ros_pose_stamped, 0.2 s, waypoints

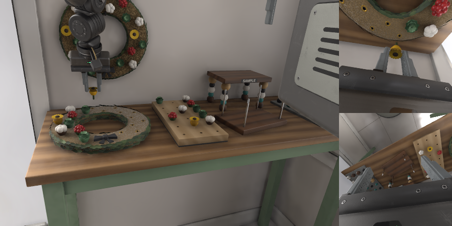R 457 -14 334, 0 0 -100, 0 100 0, 110. L 666 497 99, 33 6 -94, -16 99 0, 28. Camera -120 323 328, 92 -10 -37, -8 -100 5
right_pose: {position: {x: 0.4566, y: -0.0139, z: 0.3341}, orientation: {x: 0.000, y: -1.000, z: 0.001, w: 0.000}}
right_gripper: {position: 0.1100}
left_pose: {position: {x: 0.6663, y: 0.4974, z: 0.0989}, orientation: {x: -0.080, y: 0.982, z: 0.016, w: 0.172}}
left_gripper: {position: 0.0276}

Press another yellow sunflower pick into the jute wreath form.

right_pose: {position: {x: 0.4567, y: -0.0143, z: 0.3341}, orientation: {x: 0.000, y: -1.000, z: 0.000, w: 0.000}}
left_pose: {position: {x: 0.6658, y: 0.5028, z: 0.0990}, orientation: {x: -0.089, y: 0.981, z: 0.015, w: 0.172}}
left_gripper: {position: 0.0186}
